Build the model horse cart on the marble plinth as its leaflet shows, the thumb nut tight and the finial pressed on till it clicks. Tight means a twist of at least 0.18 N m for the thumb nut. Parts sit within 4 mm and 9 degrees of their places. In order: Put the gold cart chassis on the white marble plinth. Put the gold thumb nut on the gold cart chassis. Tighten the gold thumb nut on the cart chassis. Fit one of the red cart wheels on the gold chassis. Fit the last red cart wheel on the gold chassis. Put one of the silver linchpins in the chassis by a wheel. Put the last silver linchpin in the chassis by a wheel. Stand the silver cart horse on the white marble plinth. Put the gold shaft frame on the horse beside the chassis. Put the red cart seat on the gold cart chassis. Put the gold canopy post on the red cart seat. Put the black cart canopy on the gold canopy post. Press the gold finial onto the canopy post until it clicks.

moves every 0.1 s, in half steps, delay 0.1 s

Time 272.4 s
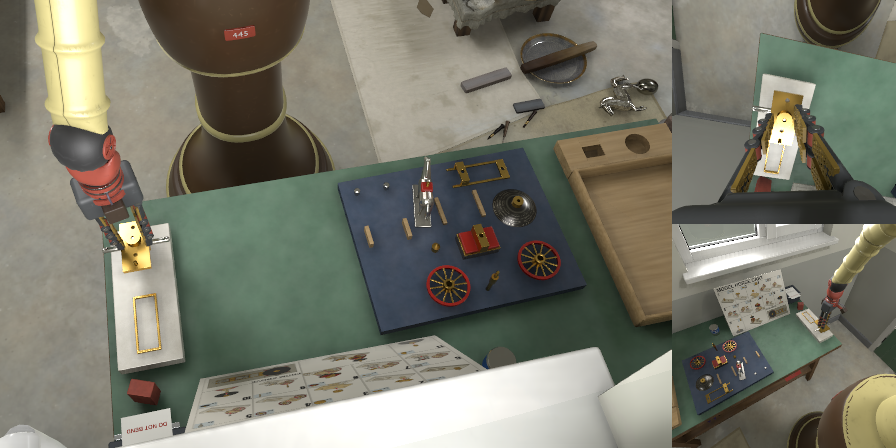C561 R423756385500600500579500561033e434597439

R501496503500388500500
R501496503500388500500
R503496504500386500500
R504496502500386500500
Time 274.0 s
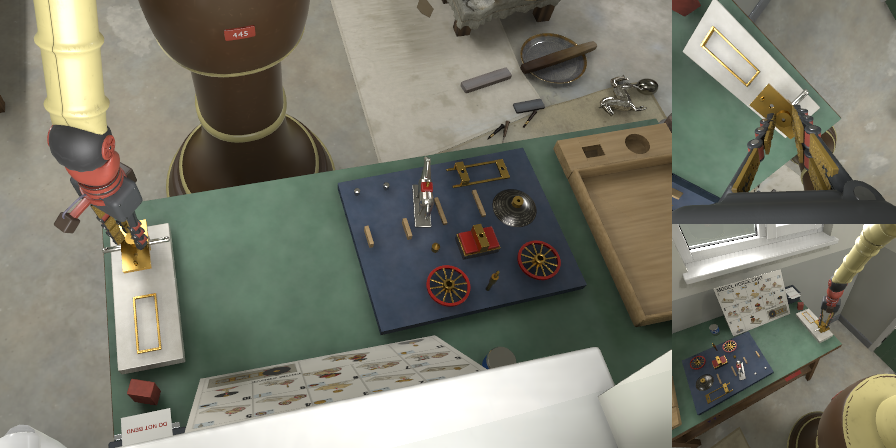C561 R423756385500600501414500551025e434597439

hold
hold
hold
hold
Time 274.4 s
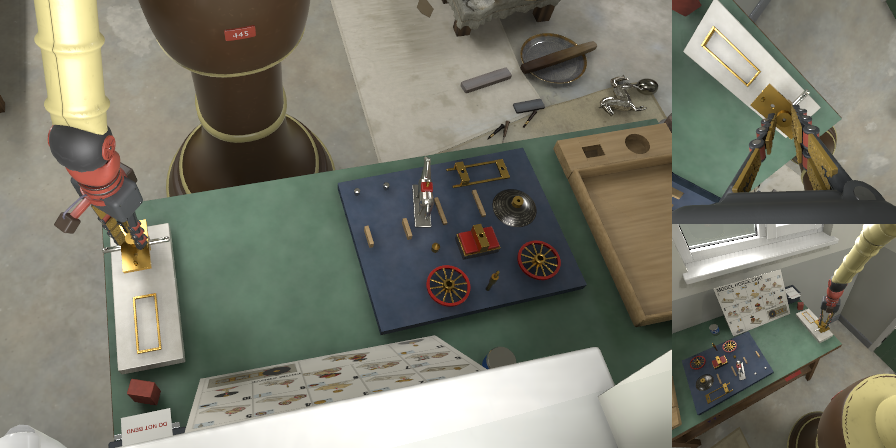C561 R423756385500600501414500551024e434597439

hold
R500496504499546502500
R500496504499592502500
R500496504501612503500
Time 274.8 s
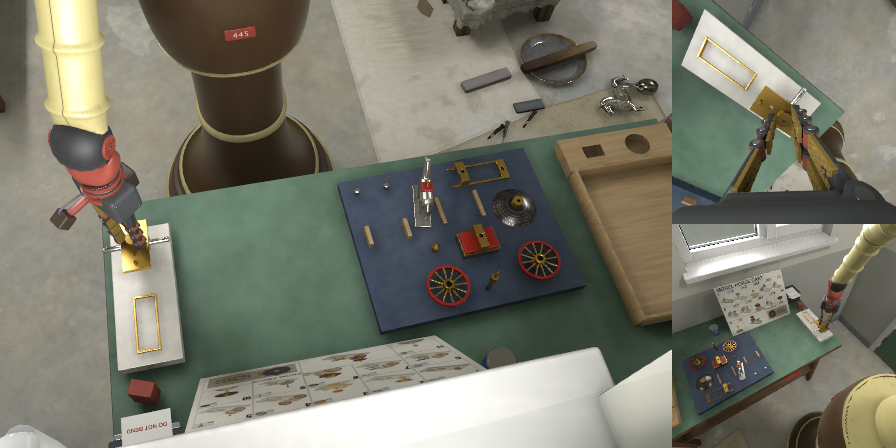C561 R423756385500600500434500575024e434597439

R500496504502614501500
R500496504502614501500
R500496504502614501500
R500496504502614501500
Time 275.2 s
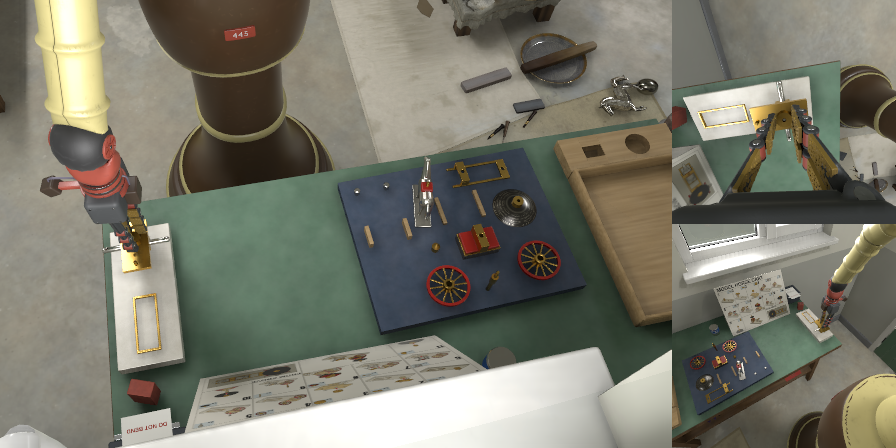C561 R423756385500600500500500600024e434597440

R500496504502614501500
R501496503502614501500
R501496503502614501500
R501496503502614501500
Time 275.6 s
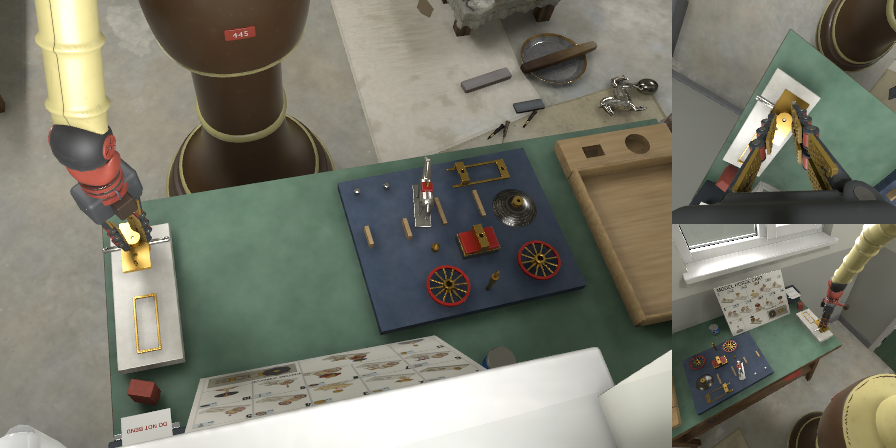C561 R423756385500600500574500568024e434597439

R501496503500614500500
R501496503500614500500
R501496503500614500500
R501496503500612500500
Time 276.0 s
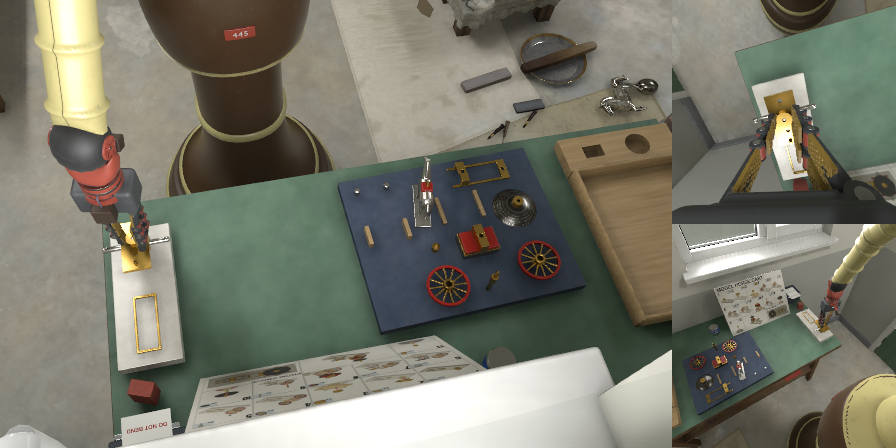C561 R423756385500600501598500481024e434598439

R501496503501612503500
R501496503501612503500
R501496503499614502500
R501496503499614502500
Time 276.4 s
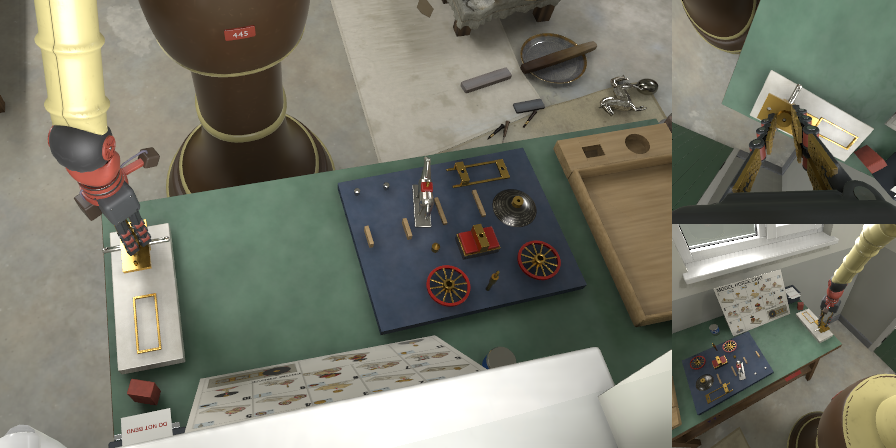C561 R423756385500600501553500415024e434598439

R501496503500612500500
R501496503500612500500
R501496503501612503500
R499496502501612503500
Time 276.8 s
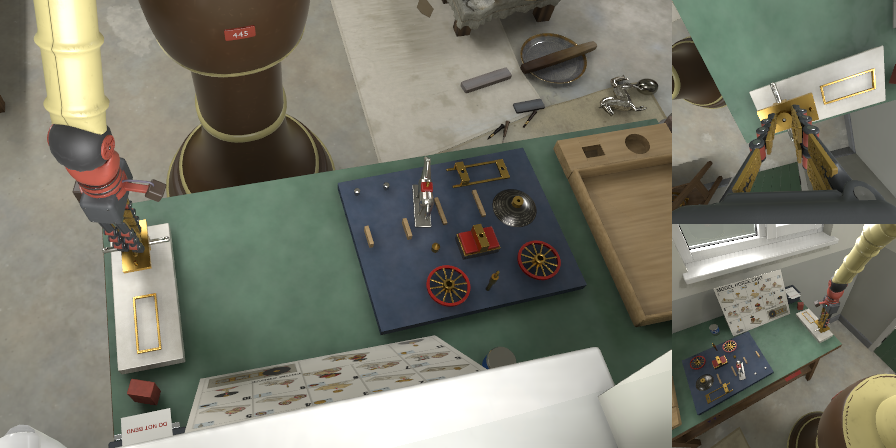C561 R423756385500600500473500404024e434598440

R499496502502614501500
R499496502500614500500
R499496502499612502500
R499496502499612502500
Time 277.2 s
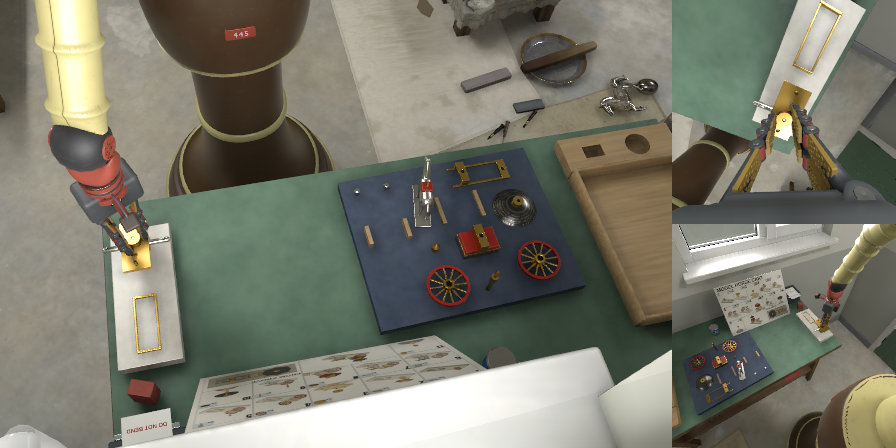C561 R423756385500600500411501454024e434598440

R499496502501606503510
R499496502501568503509
R499496502499526502500
hold
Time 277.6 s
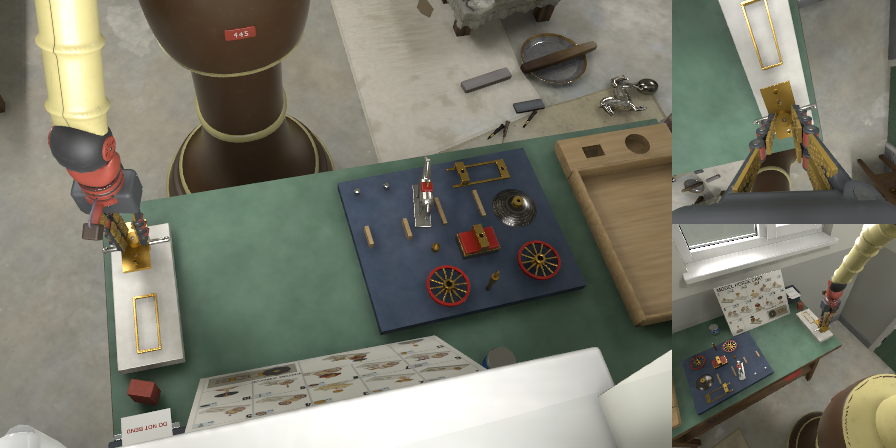C561 R423756385500600501400500503024e434598439

hold
hold
hold
hold
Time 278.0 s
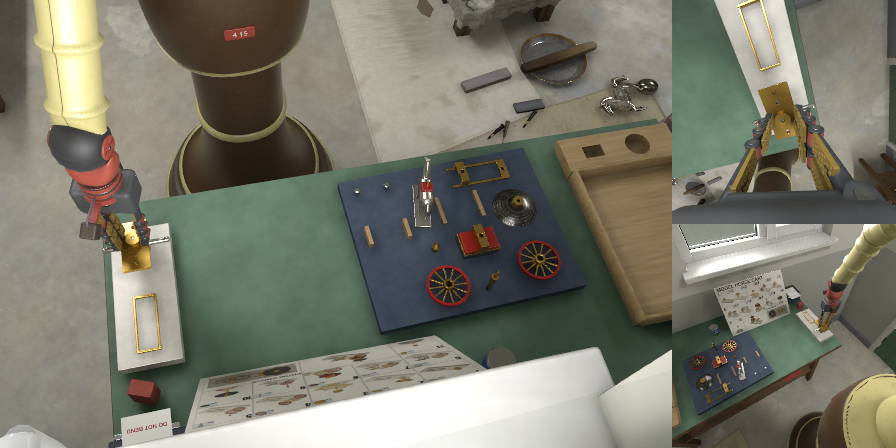C561 R423756384500600500400500503033e434598440

hold
hold
R503496504
hold
R503496504
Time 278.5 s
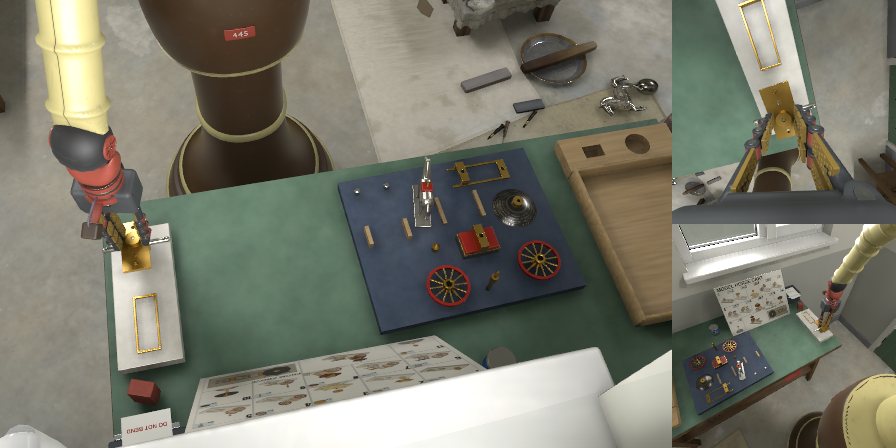C561 R423756385500600500400500503033e435598440

hold
hold
R501496503500454500500
R501496503501408498500
R501496503501390498500
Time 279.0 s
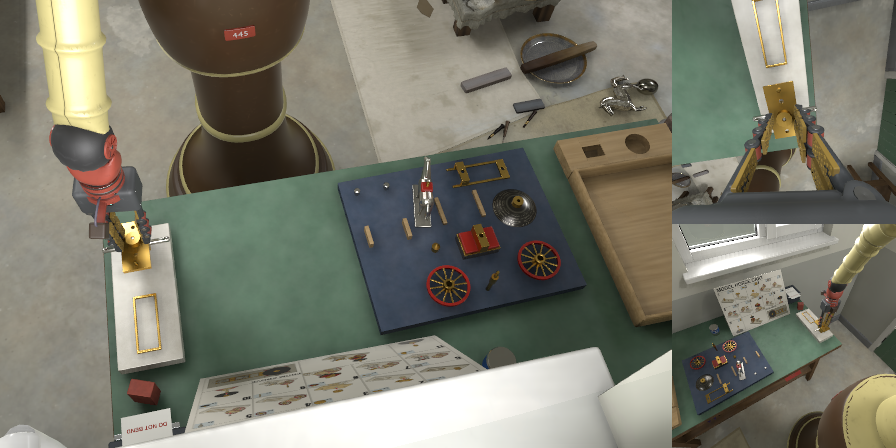C561 R423756385500600501404500471033e435598440

R501496503500388500500
R501496503498388499500
R503496504498388499500
R501496503500388500500
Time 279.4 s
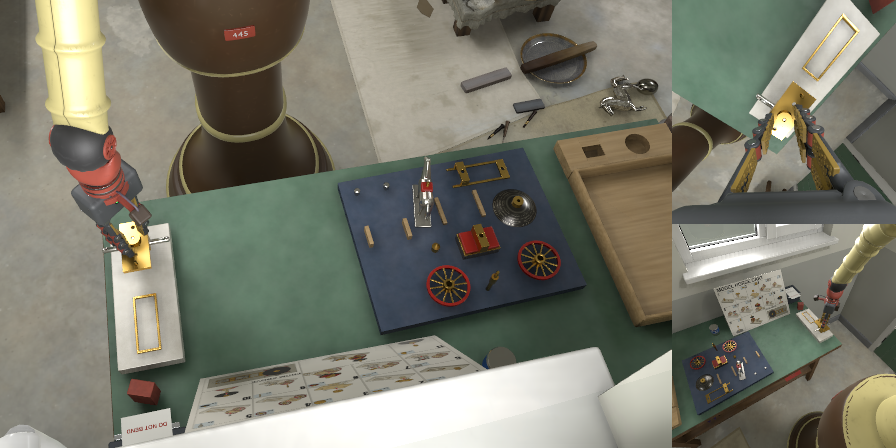C561 R423756385500600500455500411033e435597440

R501496503500386500500
R502496501501388498500
R501496503501388498500
R501496503500388500500
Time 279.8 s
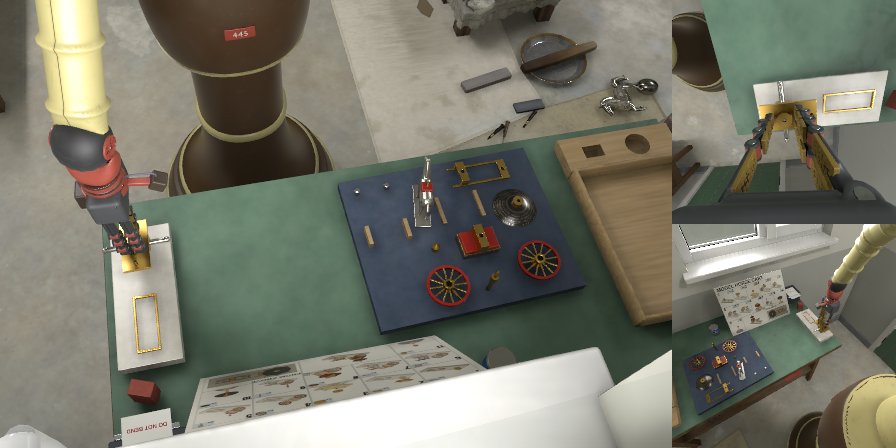C561 R424756385500600501535501406033e435598440

R501496503500388500500
R501496503500388500500
R501496503498388499500
R501496503499388497500
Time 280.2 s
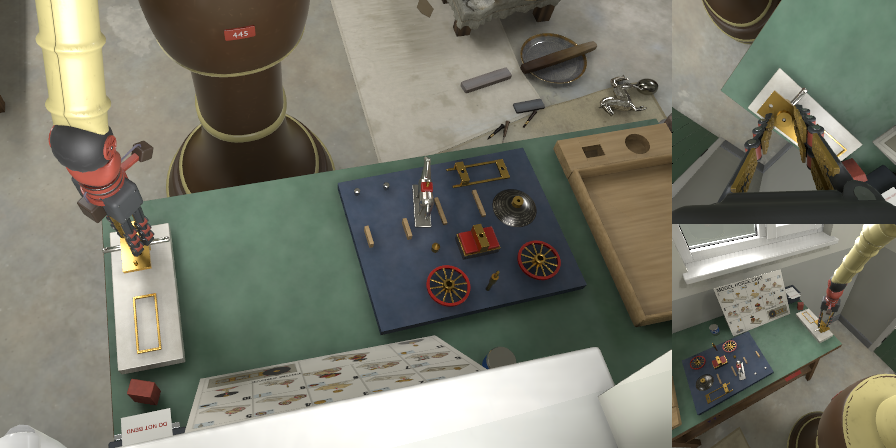C561 R423756385500600501593500462033e435597440

R501496503500386500500
R501496503500386500500
R503496504500388500500
R502496501500388500500
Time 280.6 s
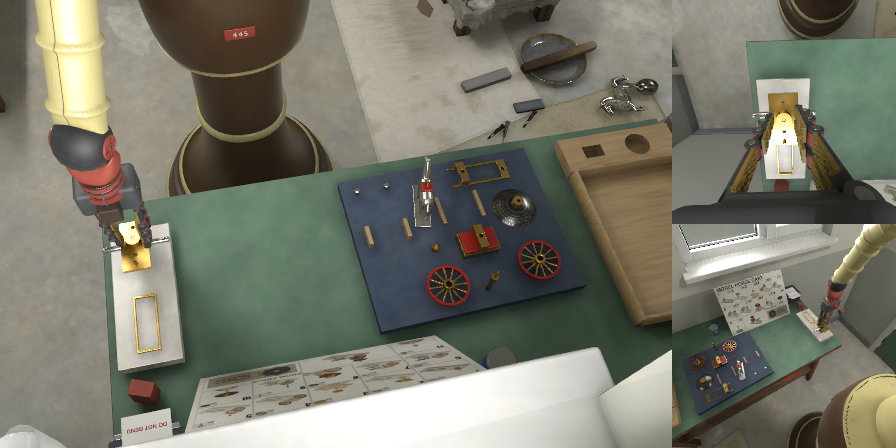C561 R423756385500600501594500533033e435597440

R502496501500388500500
R501496503500388500500
R501496503498388499500
R501496503499388497500
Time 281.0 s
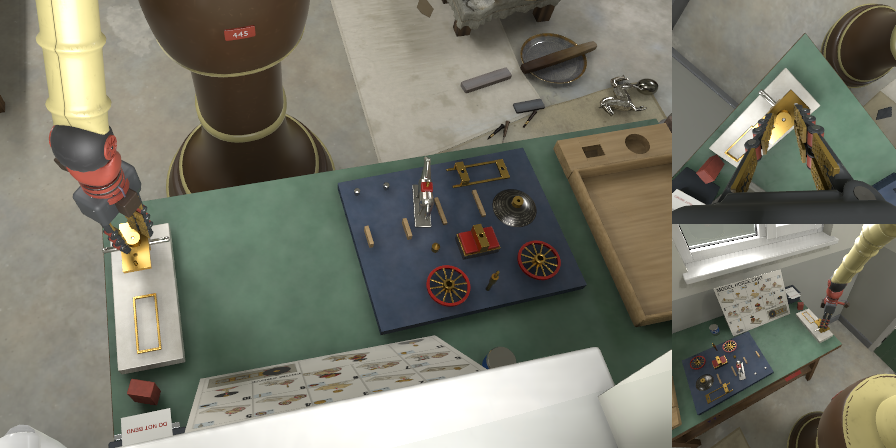C561 R423756385500600501531500595033e435597440

R501496503500388500500
R501496503500388500500
R503496504500388500500
R501496503500388500500
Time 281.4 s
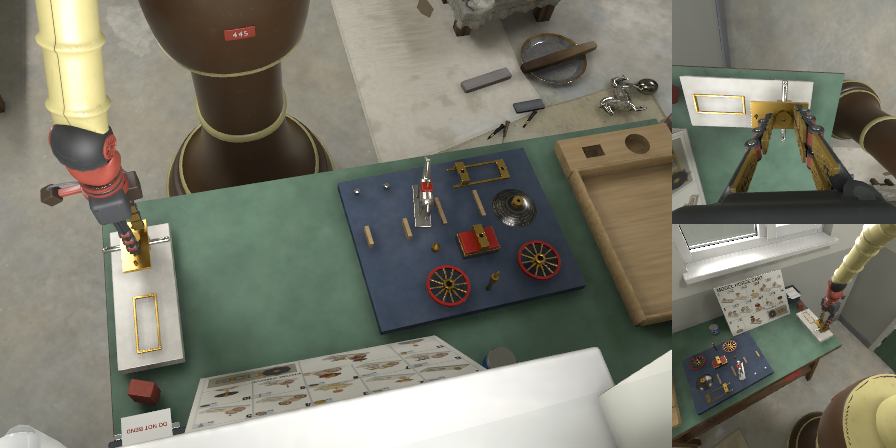C561 R423756385500600501460499592033e435597440

R501496503498394499500
R501496503498432499500
R501496503500474500500
hold
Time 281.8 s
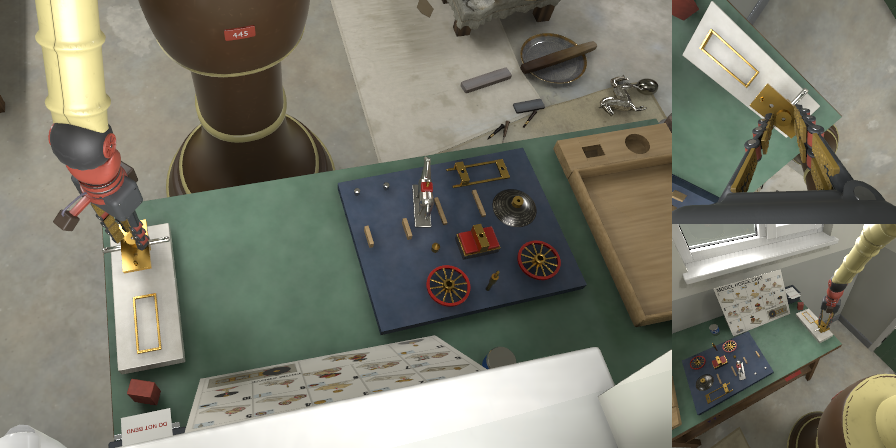C561 R423756385500600500415500552033e435597440

R502498501500502500481
hold
R501496503500500500500
hold
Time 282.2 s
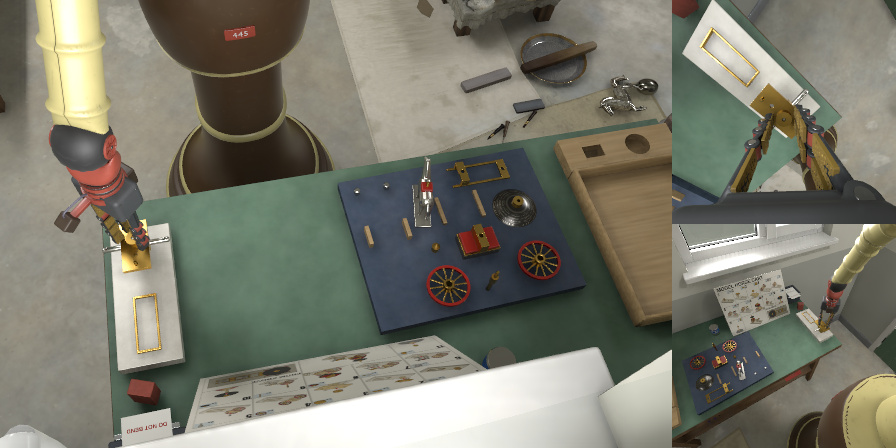C561 R423756385500600501415500553033e435598440

hold
hold
hold
hold
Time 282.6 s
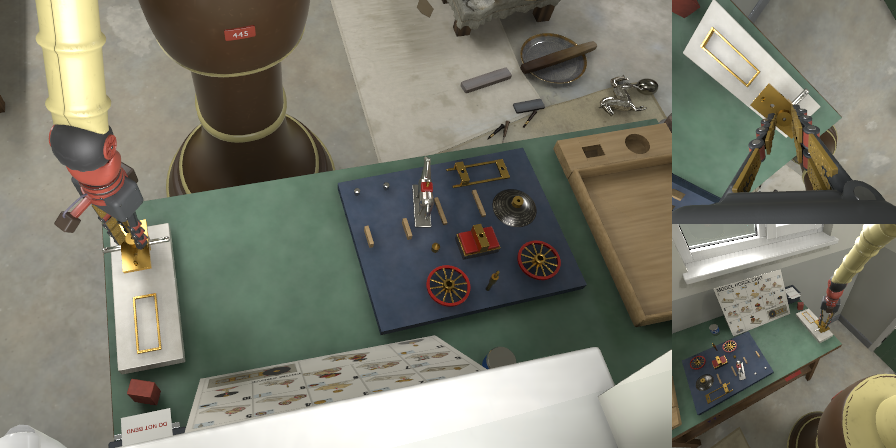C561 R424756385500600501415500552024e435597440

hold
hold
hold
hold
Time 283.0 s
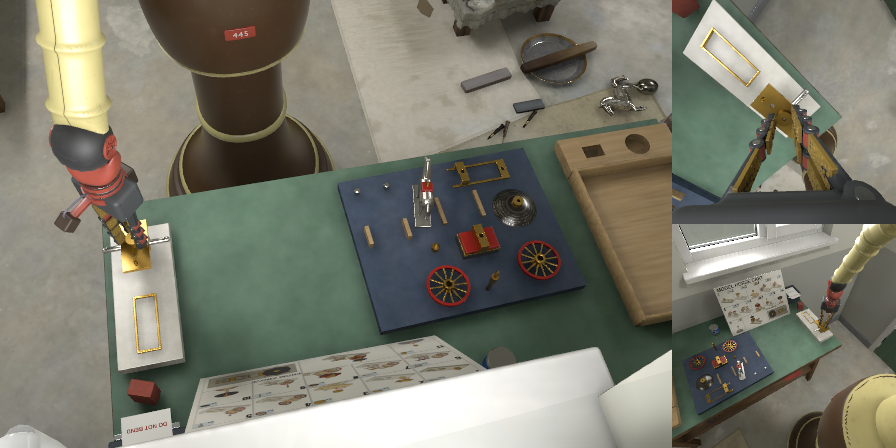C561 R424756385500600501415500553024e435597440

R501496503500546500500
R501496503500592500500
R501496503500610500500
R500496504499612502500
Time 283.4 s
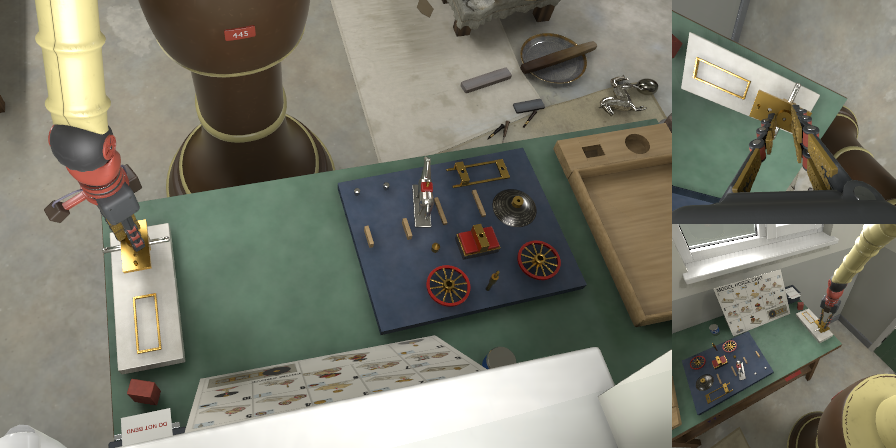C561 R424756385500600500452500588024e435597440

R500496504499612502500
R500496504502612501500
R500496504502612501500
R500496504502612501500
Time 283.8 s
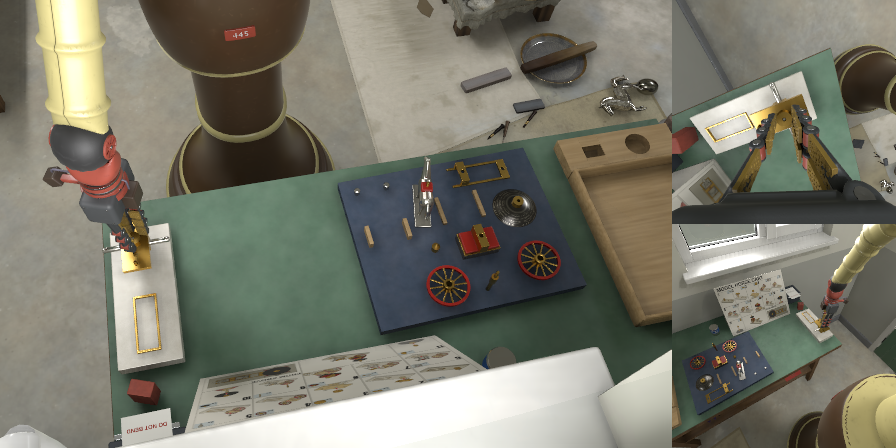C561 R423756384500600500532500595024e435597440

R502496505502612501500
R502496505502612501500
R502496505502612501500
R502496505502612501500
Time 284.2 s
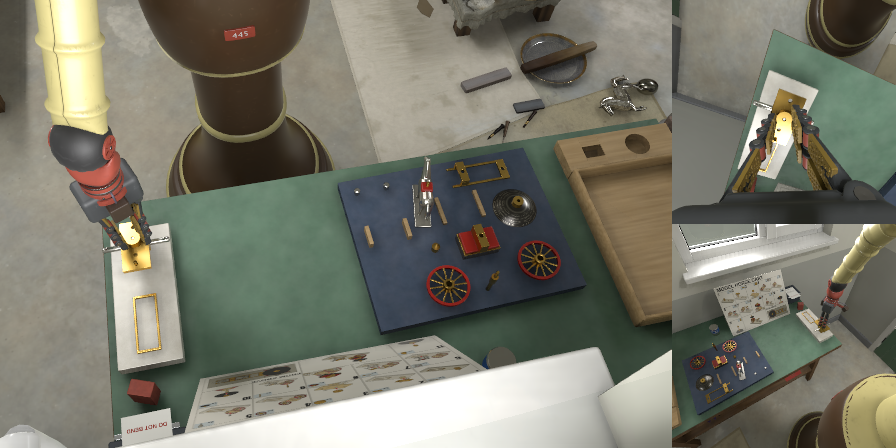C561 R423756384500600501591500541024e435597440

R502496505500612500500
R502496505499614502500
R502496505502614501500
R503498504502612501500
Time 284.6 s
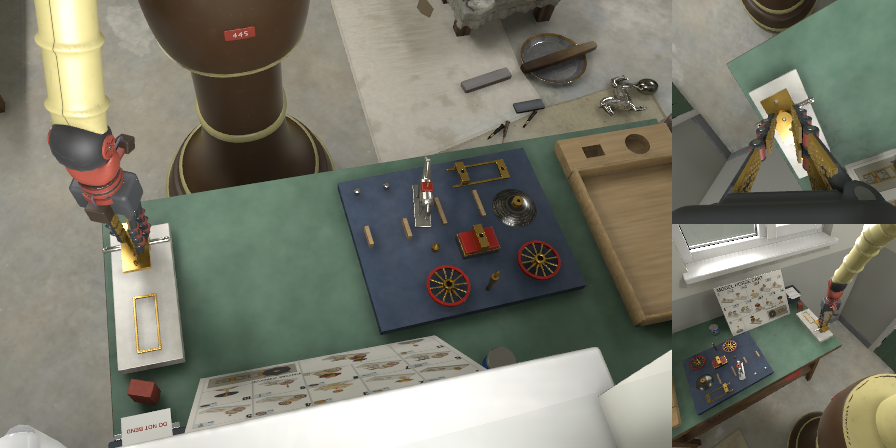C561 R423756385500600500592500461024e435598440

R503498504502612501500
R503498504499612502500
R503498504501612503500
R503498504502612501500
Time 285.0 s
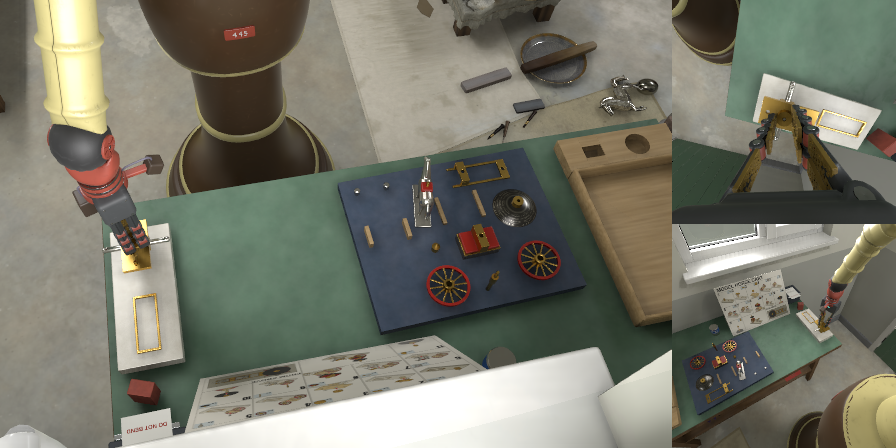C561 R423756385500600500535500406024e435598440

R503498504500612500500
R503498504500612500500
R503498504500612500500
R503498504502612501500
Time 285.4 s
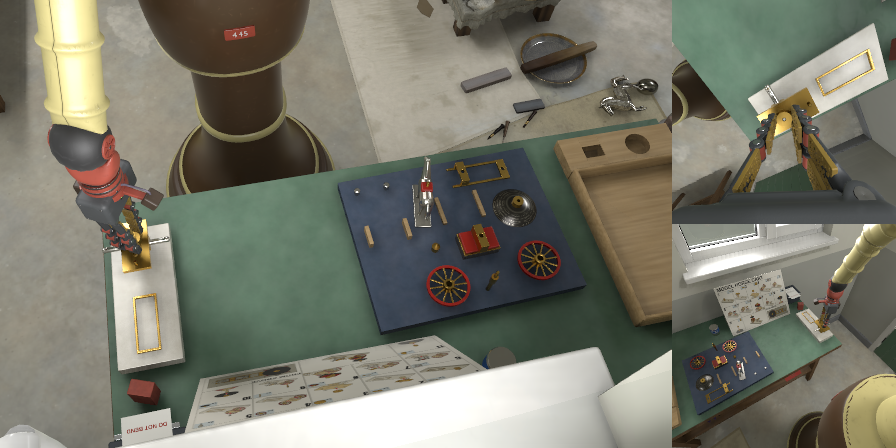C561 R423756385500600500464500407024e435598440

R501498503502612501500
R501498503502612501500
R501498503499612502500
R501498503499606502510
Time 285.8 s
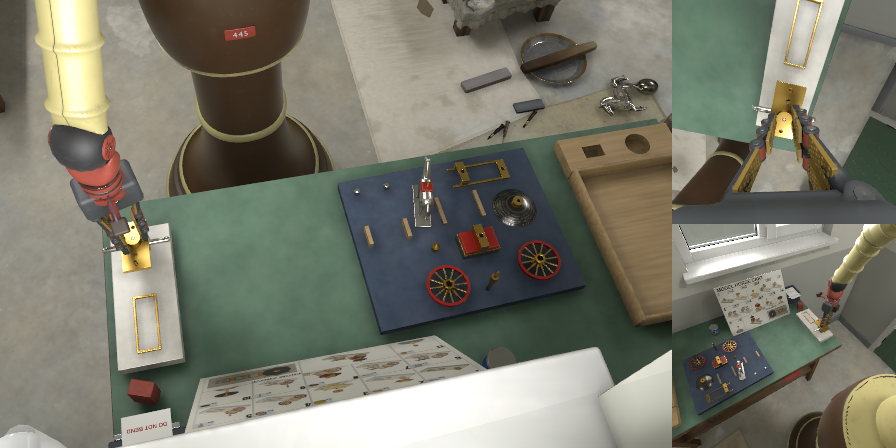C561 R423756385500600500404500472024e435598440

R501498503500568500509
Re503502486
hold
R502496501499500502500
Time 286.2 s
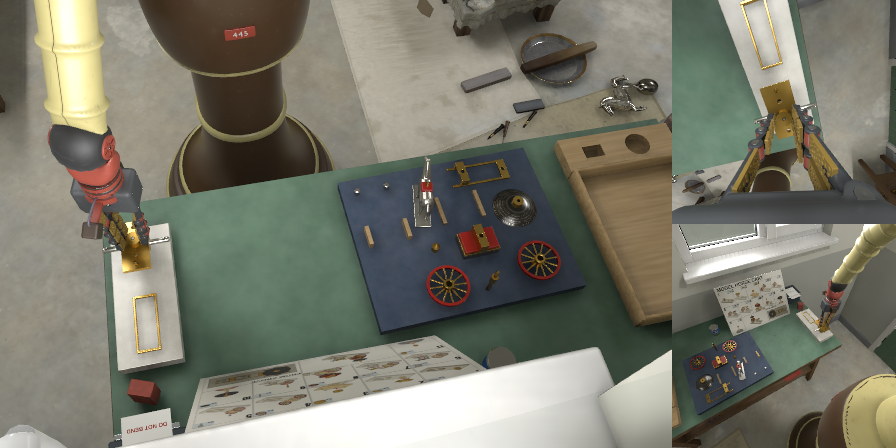C561 R423757385501600501400501502032e434598439

hold
hold
hold
hold
hold
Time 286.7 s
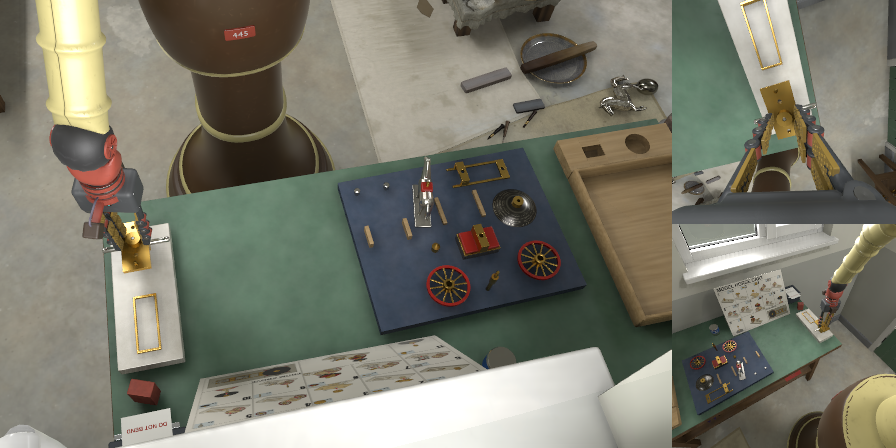C561 R423756385500600500400500502033e435597439

hold
R499496502
hold
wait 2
R501496503500456500500
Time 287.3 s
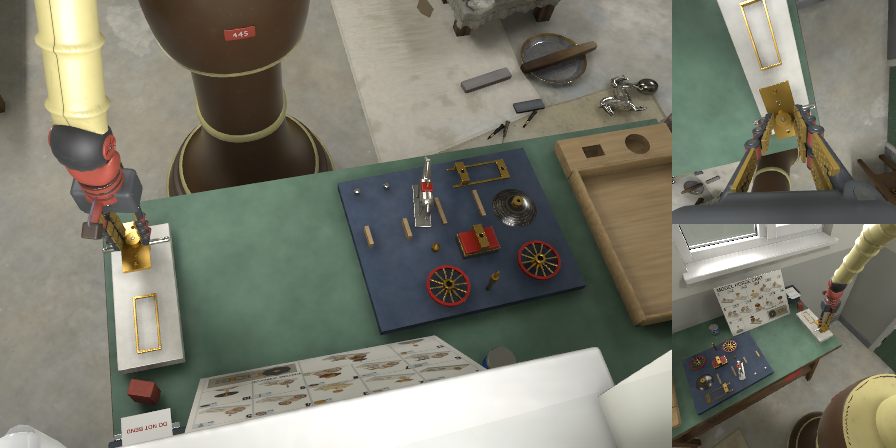C561 R423756385500600500400500502033e434597439

R501496503500412500500
R502496501500394500500
R504496502501394498500
R503496504501392498500
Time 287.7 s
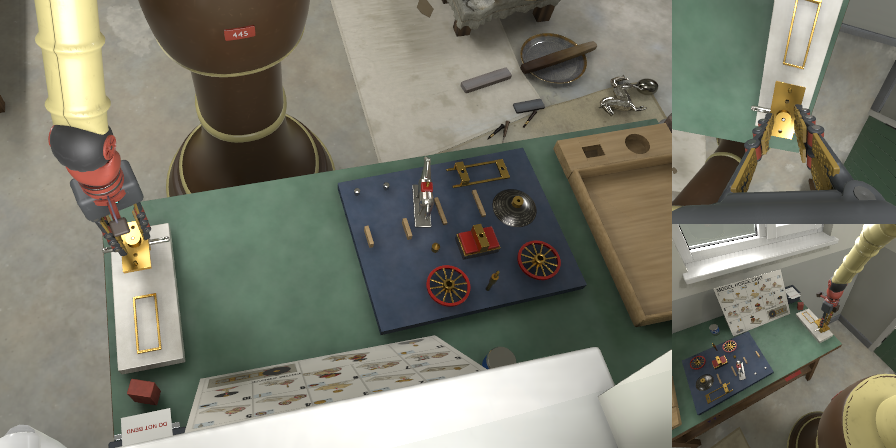C561 R423756385500600501422500437033e435598439

R501496503500392500500
R501496503498392499500
R501496503499392497500
R501496503501394498500
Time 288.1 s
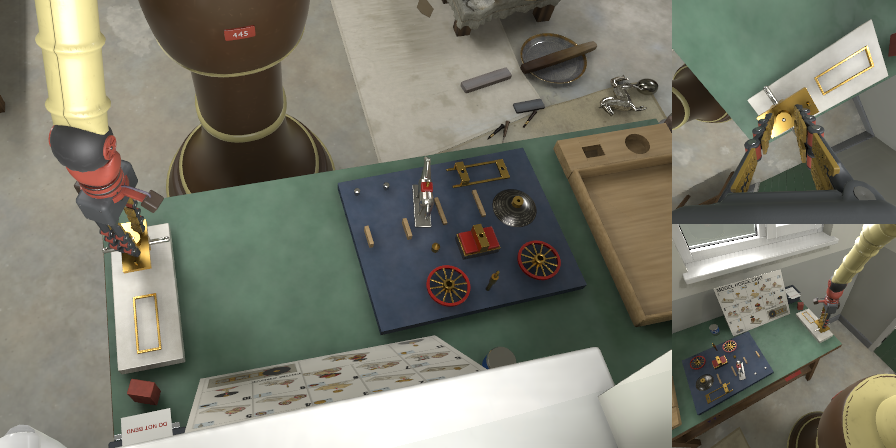C561 R423756385500600501490501401033e434597439

R499496502500394500500
R501496503500392500500
R501496503500392500500
R501496503498392499500
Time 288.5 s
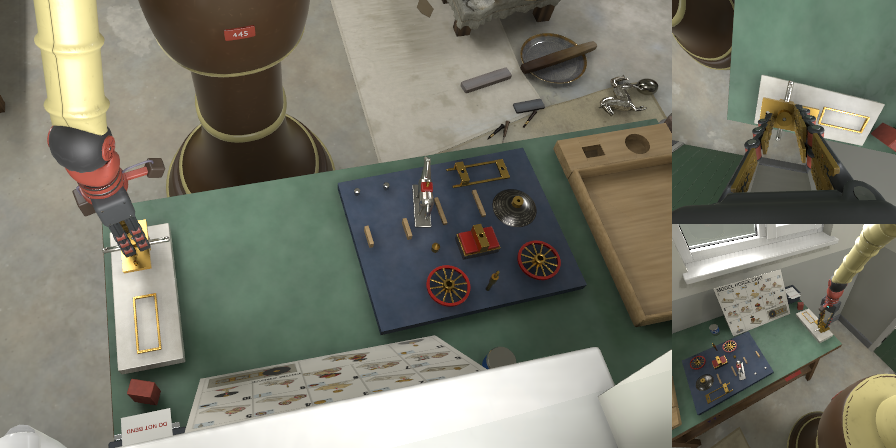C561 R423756385500600501563501422033e435598439

R501496503498394499500
R501496503500394500500
R502496501500400500500
R502496501500436500500
